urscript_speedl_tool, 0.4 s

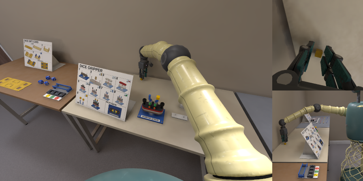R 66 555 870, 0 100 -1, -65 -1 -76, 29. Base. Camera 604, 0 65 76, 100 0 0

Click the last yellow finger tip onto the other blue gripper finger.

speedl(in_tool([0.004, 0.005, 0.011, 0.00, 0.00, 0.00]), a=5)
rq_move(176)
set_base([0.000, 0.000, 0.000])
